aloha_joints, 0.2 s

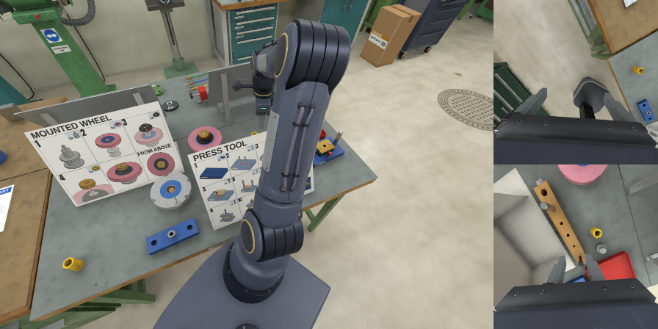R joints 33 15 -15 90 -12 61 -81, 334 -546 205, 0 0 -100, 62 -79 0, 38. L joints 10 6 -22 84 -15 80 -6, 360 479 327, 0 0 -100, 42 -91 0, 110. Torso joints 586. Base. Head -52 55. Camera 17 -57 739, 36 -45 -82, -78 -62 0
[0.174, 0.098, -0.384, 1.460, -0.262, 1.404, -0.096, 1.00, 0.579, 0.258, -0.259, 1.567, -0.201, 1.073, -1.412, 0.34, 0.586, 0.000, 0.000, 0.000, -0.902, 0.954]

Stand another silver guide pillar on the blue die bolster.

[0.175, 0.097, -0.384, 1.460, -0.262, 1.404, -0.097, 1.00, 0.484, 0.260, -0.232, 1.662, -0.245, 1.008, -1.277, 0.34, 0.586, 0.000, 0.000, 0.000, -0.901, 0.954]
